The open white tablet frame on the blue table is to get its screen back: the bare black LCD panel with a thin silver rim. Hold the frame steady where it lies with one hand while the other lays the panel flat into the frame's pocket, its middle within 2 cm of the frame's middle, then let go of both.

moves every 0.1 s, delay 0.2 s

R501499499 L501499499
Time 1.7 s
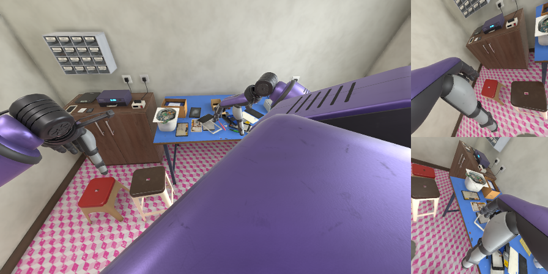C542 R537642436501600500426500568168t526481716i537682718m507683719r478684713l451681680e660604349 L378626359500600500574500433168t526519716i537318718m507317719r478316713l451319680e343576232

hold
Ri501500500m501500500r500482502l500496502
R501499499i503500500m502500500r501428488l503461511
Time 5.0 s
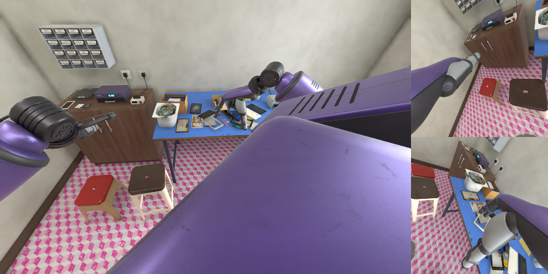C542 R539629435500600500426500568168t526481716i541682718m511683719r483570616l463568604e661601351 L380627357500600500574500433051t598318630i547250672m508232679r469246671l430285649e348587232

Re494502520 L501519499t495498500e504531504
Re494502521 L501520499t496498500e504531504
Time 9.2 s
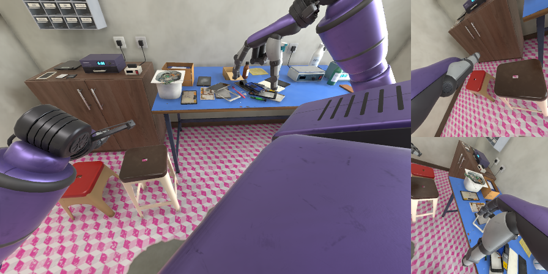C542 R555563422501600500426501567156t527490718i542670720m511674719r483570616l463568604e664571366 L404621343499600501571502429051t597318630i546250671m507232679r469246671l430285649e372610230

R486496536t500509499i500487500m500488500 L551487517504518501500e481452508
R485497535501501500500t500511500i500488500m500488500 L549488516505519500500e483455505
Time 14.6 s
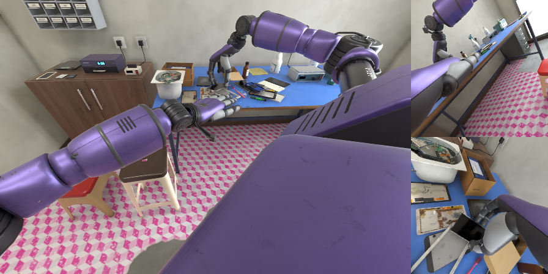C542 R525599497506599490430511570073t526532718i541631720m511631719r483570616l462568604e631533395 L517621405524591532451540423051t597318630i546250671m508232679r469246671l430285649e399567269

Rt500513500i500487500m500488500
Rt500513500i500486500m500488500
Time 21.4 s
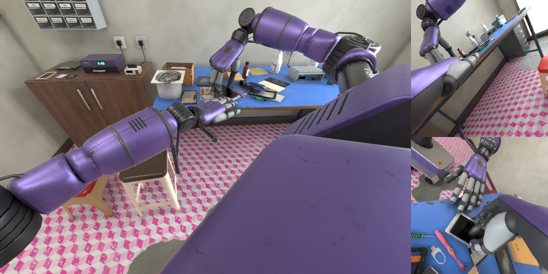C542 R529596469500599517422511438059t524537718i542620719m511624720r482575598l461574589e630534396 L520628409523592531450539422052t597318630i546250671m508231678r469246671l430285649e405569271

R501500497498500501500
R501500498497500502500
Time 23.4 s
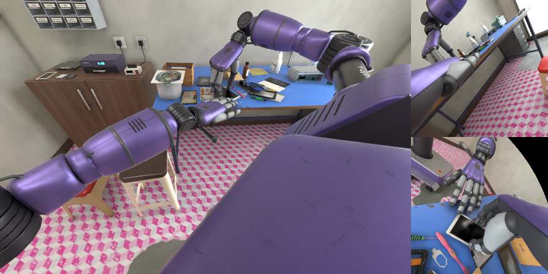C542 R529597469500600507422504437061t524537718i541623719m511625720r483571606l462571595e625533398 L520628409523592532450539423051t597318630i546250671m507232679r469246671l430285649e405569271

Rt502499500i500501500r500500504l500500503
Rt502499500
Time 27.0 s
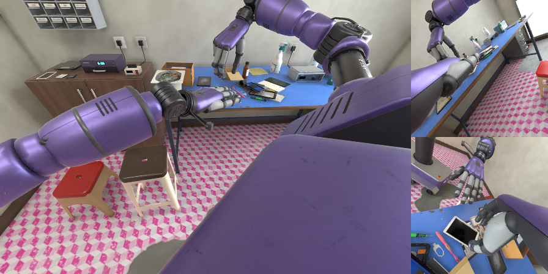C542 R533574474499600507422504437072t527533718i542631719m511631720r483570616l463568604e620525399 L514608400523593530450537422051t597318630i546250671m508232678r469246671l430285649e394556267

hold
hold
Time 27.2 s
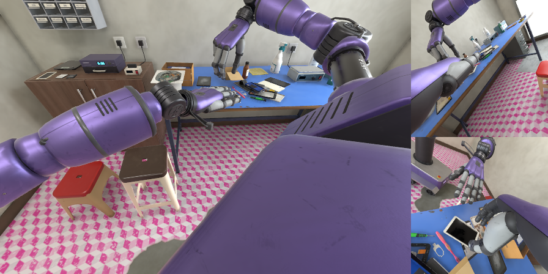C542 R533574474499600507422504437072t527533718i542631719m511631720r483570616l463568604e620525399 L513608400523593530450537422051t597318630i546250671m508232678r469246671l430285649e394556267

hold
hold
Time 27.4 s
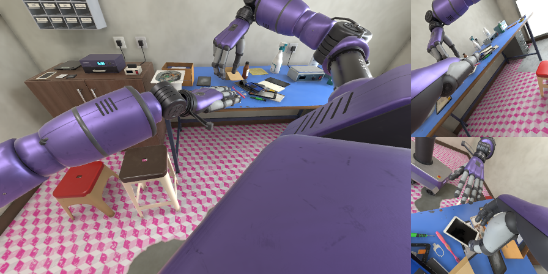C542 R533574474499600507422504437072t527533718i542631719m511631720r483570616l463568604e620525399 L513608400523593530450537422051t597318630i546250671m508232678r469246671l430285649e394556267

hold
hold
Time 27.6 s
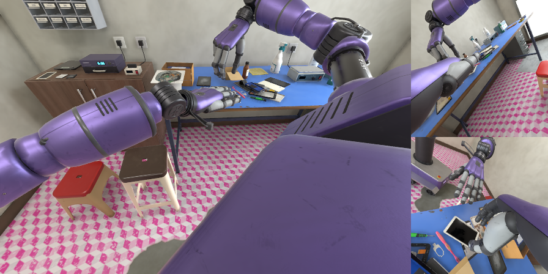C542 R533574474499600507422504437072t527533718i542631719m511631720r483570616l463568604e620525399 L514608400523593530450537422051t597318630i546250671m508232678r469246671l430285649e394556267

hold
hold
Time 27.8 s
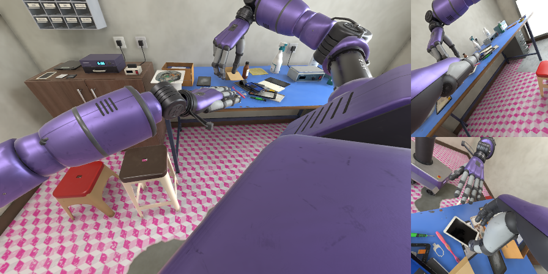C542 R533574474499600507422504437072t527533718i542631719m511631720r483570616l463568604e620525399 L514608400523593530450537422051t597318630i546250671m508232678r469246671l430285649e394556267

done
